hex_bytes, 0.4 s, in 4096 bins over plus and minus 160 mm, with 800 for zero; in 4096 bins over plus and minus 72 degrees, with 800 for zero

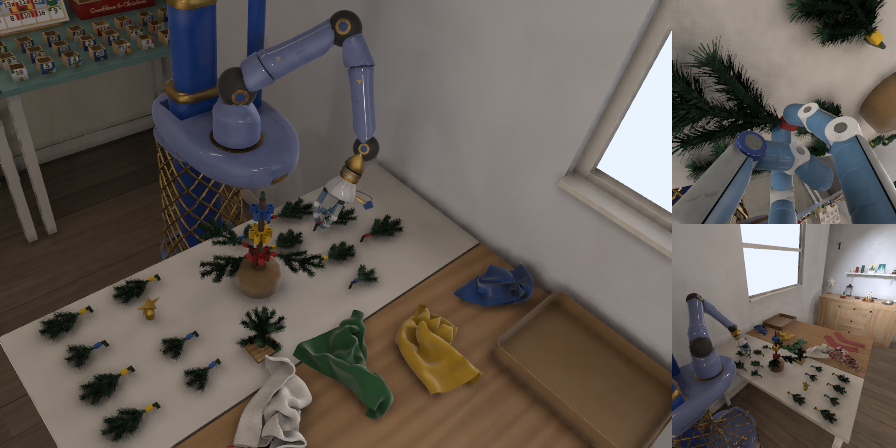R 108 1165 1239, -39 85 -36, -65 -53 -55, 16, tips 0 28 102, 9 3 148, -10 3 148. Base. Camera 1211, 9 68 72, 99 -13 0

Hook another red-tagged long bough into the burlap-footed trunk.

985C0869E8CF76DA7FE41800800800800800800800800800800800800
